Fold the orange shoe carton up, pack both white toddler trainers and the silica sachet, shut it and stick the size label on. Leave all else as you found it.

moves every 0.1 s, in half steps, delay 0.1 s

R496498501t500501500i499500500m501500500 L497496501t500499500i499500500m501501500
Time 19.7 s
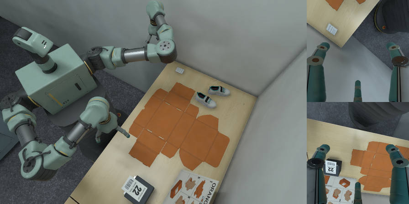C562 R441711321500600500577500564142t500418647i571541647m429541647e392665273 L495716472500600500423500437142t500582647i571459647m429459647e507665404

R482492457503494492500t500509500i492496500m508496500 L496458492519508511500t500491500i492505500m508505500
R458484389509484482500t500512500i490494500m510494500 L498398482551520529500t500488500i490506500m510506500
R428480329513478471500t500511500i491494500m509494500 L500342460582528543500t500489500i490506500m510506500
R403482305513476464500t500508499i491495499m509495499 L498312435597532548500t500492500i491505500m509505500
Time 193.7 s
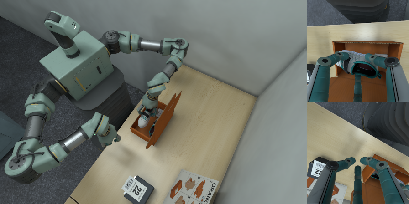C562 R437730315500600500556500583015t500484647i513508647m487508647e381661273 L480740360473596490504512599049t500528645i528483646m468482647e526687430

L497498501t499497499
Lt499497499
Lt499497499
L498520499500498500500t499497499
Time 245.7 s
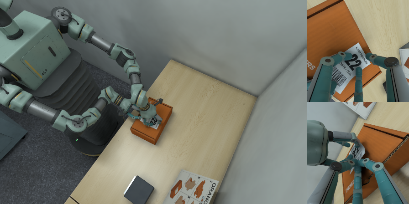C562 R473751358583537458467593517000t500492646i506503646m494503646e397702325 L491751349531594484583465457040t500530646i524489646m475489646e451700426

Li504491502m496490502
Li504490502m496490502
Li504490502m496490502
Rt500508495i490494493m510494493 Li505490502m496489502
Rt500501498i498498497m502498497 Li505489502
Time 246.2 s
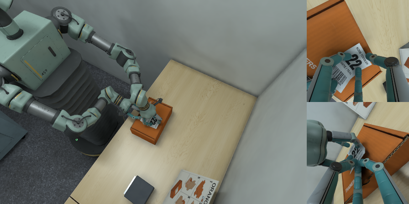C562 R473751358583537458467593517000t500491646i506504646m494504646e397702325 L491751349531594484583465457041t500530646i524487646m475487646e451700426

Rt500493500i507504500m493504500 Lm495489502
Rt500491500i510505501m490506501 L492510504i506490502
Rt500490501i509505502 Li506490502m495490502
Rt500495501i507504502m490505503
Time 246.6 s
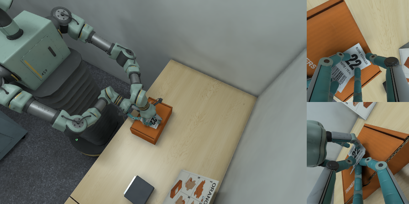C562 R473751358583537457467593517013t500483646i513508646m491507644e397702324 L491751349531594484583465457044t500530646i526484646m475484646e451699426

Ri503502501m490503503 Li505492502m494492502
Rm489503503
R492498505m489502503e505498504
R481496512i501501500m488502503 Li505494502m494494502
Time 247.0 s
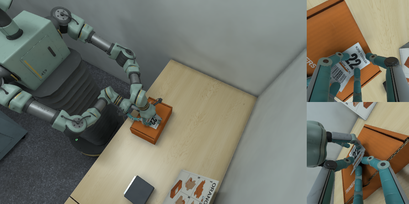C562 R473751358583537457467593517018t500481647i516509647m488509645e397702324 L491751349531594484583465457045t500530646i526483646m475483646e451699426

R470496519
R463494527m490501502
R450490533 Li503497502
R434480540i500499500m496499500
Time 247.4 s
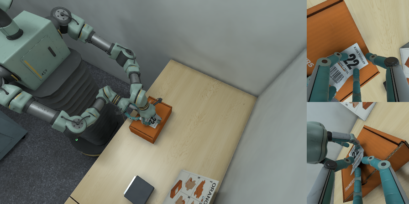C562 R468750360582537457467593517026t500481647i516510647m478513649e395705324 L490751350530594484583466456050t500530646i528479647m474479647e451699426

R419472547m500497498 Li501500502m495499502
R413466545m505498498e462548510 Li501501502
R430472534m507499498e468540512 Li501502502m496501502
R459482519m506499499 Li501503502m496502502
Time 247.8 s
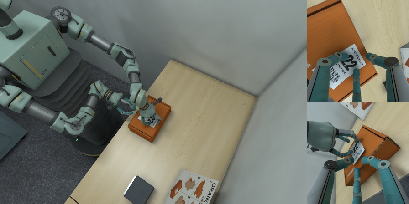C562 R455746368583537458467593517024t500481647i516509647m480510647e389712326 L490751350530594484583466456049t500530646i527481647m473480647e451699426

Li501503502m496502502
Li501503501m496503502
Li501502501m496503502
R498498499 Lm496503502
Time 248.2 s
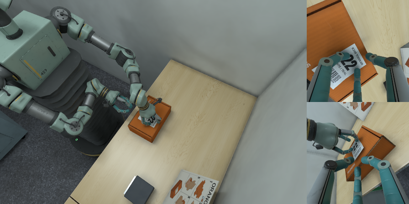C562 R453745369583537458467593517022t500481647i516509647m484509647e388714326 L490751350530594484583466456045t500530646i527485647m474484647e451699426

L497512501
L486512508m496500501
L471512515i501499500
L460512522
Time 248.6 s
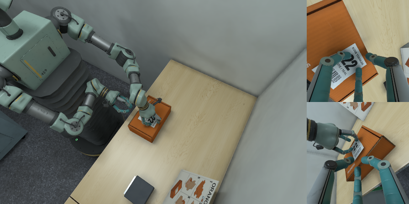C562 R453745369583537458467593517022t500481647i516509647m484509647e388714326 L490751350530594484583466456043t500530646i526489647m473489647e451700426

L451510525m496496501
L448508526i502494501
L448508526i503493501m497493501
L451508525i503492502m497492502
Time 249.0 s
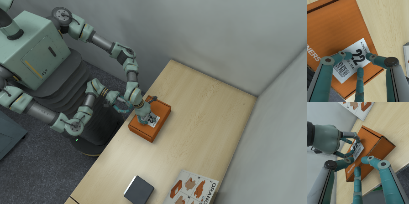C562 R453745369583537458467593517022t500481647i516509647m484509647e388714326 L482752354531594484583465457042t500530646i526490646m471492646e450703432

L453508523i503491502m498491502
L464508517i503491502m498491502e489518513
Li503490502m499490501
Li503490502m499490501
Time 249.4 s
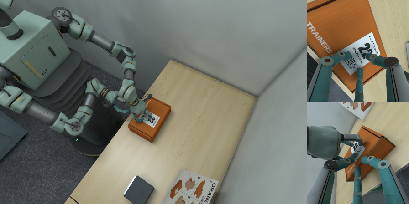C562 R453745369583537458467593517022t500481647i516509647m484509647e388714326 L477751357531594484583465457043t500530646i526488646m472490646e449705436

Li503489502m499489501
Li504489502m500489502
Li504489502m500488502
R492488486t500492500i507504500m493504500 L494486511t500509500i512484501m492484501
R483470460t500484500i514509500m486508500 L494440521t500517500i522479500m482478500
